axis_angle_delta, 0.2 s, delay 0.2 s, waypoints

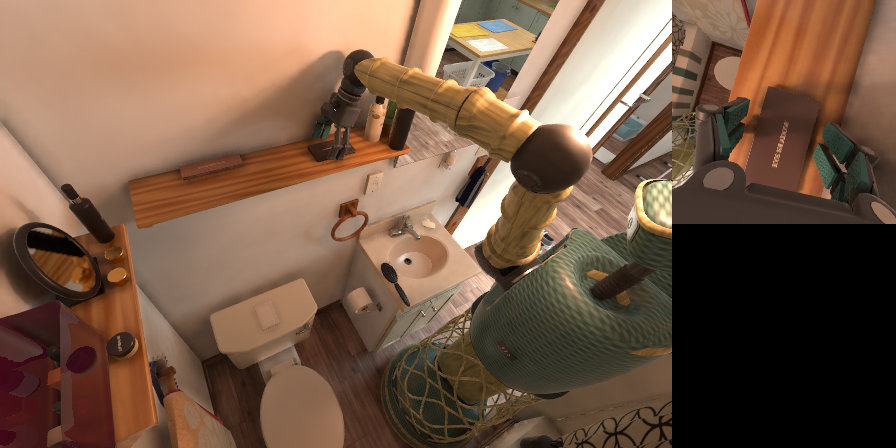R 469 -685 1133, 31 -1 -95, 0 -100 1, 92. Camera 854 -24 1720, -36 -51 -78, -88 46 10

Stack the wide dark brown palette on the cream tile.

position: 0.0 0.0 -0.2; rotation: -0.35 -0.92 0.19 0.1
